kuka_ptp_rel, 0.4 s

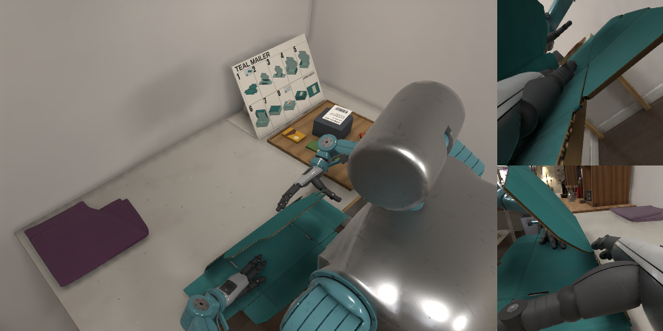R joints 31 42 -32 69 112 -86 -46, 381 -236 860, -56 47 -68, 53 83 13, 96, tips 74 -30 98, 27 137 104, 2 144 111. L joints 13 26 -31 87 89 -55 -83, 367 73 766, 6 -42 -91, -11 90 -43, 29, tips 55 -105 74, 27 -144 96, 5 -154 101. Torso joints 344. Base. Camera -54 513 1818, 50 -54 -67, -73 -68 0

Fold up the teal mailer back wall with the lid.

R: PTP_REL {A1 5.12, A2 -4.12, A3 -0.76, A4 -10.74, A5 1.34, A6 -3.33, A7 4.65}
R: SET_index({index_x -1.5, index_y 4.9, index_z -4.8})
R: SET_middle({middle_x 1.6, middle_y 5.5, middle_z -5.2})
L: GRIP(15.5)
L: SET_thumb({thumb_x 1.4, thumb_y 1.1, thumb_z 0.4})
L: SET_index({index_x -0.3, index_y 0.9, index_z 0.9})
L: SET_middle({middle_x -1.2, middle_y -0.2, middle_z 1.0})
